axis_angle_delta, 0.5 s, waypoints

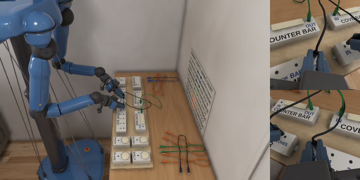R 421 -48 83, 66 39 -64, 50 -87 0, 10. L 420 64 82, 67 -38 -64, -50 -87 0, 10. Base. Camera 454 -1182 1059, 4 80 -60, 100 -4 1

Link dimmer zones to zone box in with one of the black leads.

right position: -0.2 0.0 -0.8; rotation: -0.84 0.55 0.00 0.5; gripper: 0.0
left position: -0.1 0.1 -0.7; gripper: 0.0
base: 0.0 0.0 0.0
